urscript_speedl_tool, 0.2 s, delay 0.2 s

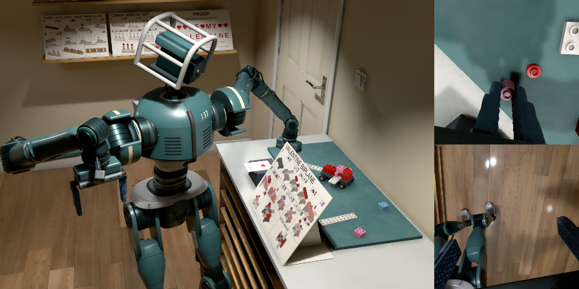R -295 720 1039, 0 100 0, -85 0 -52, 110. L 344 1097 1931, 0 100 -1, 76 -1 -65, 14. Base. Camera 1136, 1 46 89, 100 -1 0

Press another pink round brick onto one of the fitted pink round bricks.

speedl(in_tool([0.000, 0.000, 0.000, 0.00, 0.00, 0.00]), a=5) # right
rq_move(0) # right
speedl(in_tool([0.005, 0.192, -0.074, 0.00, 0.00, 0.00]), a=5) # left
rq_move(238) # left
set_base([0.000, 0.000, 0.00])
